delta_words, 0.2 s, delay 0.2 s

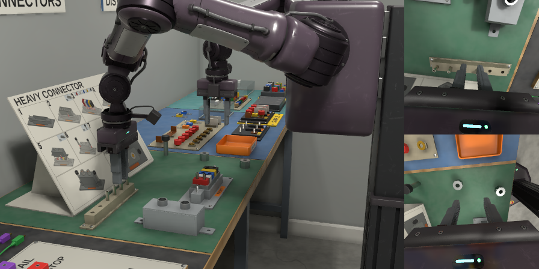R 43 333 1389, 0 100 0, 96 0 -29, 47. L -188 382 1043, 0 100 1, -29 1 -96, 21. Base. Camera 464, 0 26 97, 100 0 0

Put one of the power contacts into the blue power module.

R right 0 L left 29 down 4 near 9 tipaway 0
